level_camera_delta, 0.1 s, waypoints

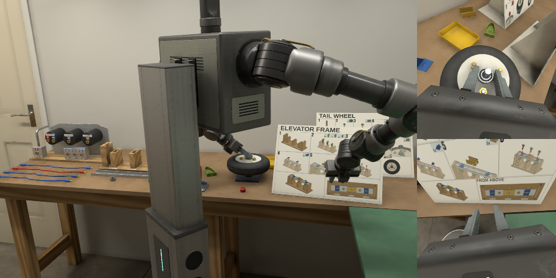R 453 528 1258, 8 71 70, 99 0 -11, 30. L 157 529 1599, 74 65 20, 26 0 -96, 34. Base. Camera 1444, -1 27 96, 100 5 0

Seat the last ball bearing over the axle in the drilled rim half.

R500500499500501500500 L500498497500500499467 B500500501
